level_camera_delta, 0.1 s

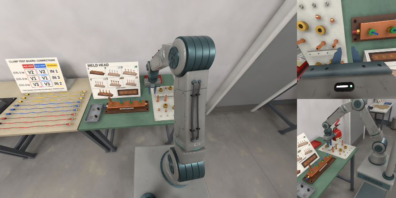R 28 555 542, 0 100 0, -100 0 -7, 30. Base. Head -2 50. Camera 679, 0 76 65, 100 0 0

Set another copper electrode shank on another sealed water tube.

R542518508500500500500 B500500500 E501500
